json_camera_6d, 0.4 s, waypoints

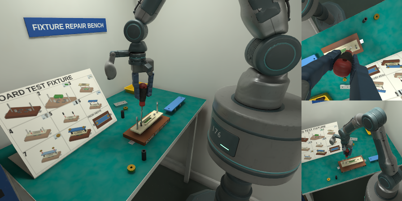R -49 -22 701, 1 90 43, -95 13 -27, 30. Base. Camera 483, 0 -90 -43
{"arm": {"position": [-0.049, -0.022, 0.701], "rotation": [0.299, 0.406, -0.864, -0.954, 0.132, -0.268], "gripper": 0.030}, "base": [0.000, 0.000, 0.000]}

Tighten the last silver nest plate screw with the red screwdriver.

{"arm": {"position": [-0.037, -0.046, 0.703], "rotation": [0.675, 0.317, -0.666, -0.738, 0.288, -0.610], "gripper": 0.021}, "base": [0.000, 0.000, 0.000]}
